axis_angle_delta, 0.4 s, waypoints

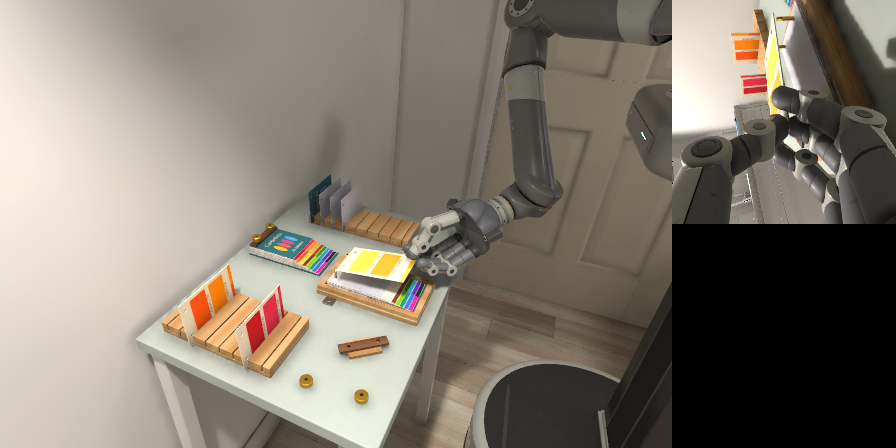R 483 159 87, 70 63 -33, -32 -14 -94, 0, tips 0 -7 174, 30 -2 173, 0 12 178, -30 -1 173. Base. Camera 369 869 599, 32 -79 -53, -93 -37 -1

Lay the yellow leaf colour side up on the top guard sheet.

position: 1.2 -0.1 -0.2; rotation: -0.95 -0.31 -0.02 0.5; thumb: 0.0 1.3 -0.7; index: 0.0 0.0 -0.1; middle: 0.0 -2.0 -0.9; ring: 0.0 0.1 0.0
base: 0.0 0.0 0.0
